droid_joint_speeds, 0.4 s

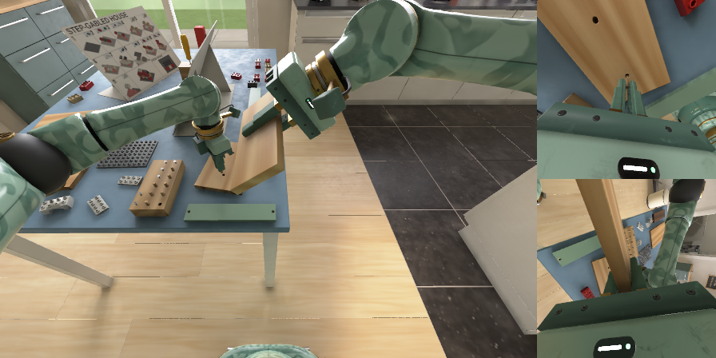R joints 117 36 -94 110 -73 50 53, 469 24 268, 0 77 -64, 1 64 77, 15. L joints 91 25 -82 76 113 -109 33, 595 141 58, 1 0 -100, -79 -61 -1, 6. Torso joints 233. Base. Head 0 50. Camera 190 0 482, 64 0 -77, 0 -100 0

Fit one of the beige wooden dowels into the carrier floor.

[0.00, 0.00, 0.00, 0.00, 0.00, 0.00, 0.00, 1.00, 0.01, -0.09, -0.05, -0.12, 0.04, -0.07, 0.01, 1.00, 0.000, 0.000, 0.000, 0.000, 0.00, 0.00]
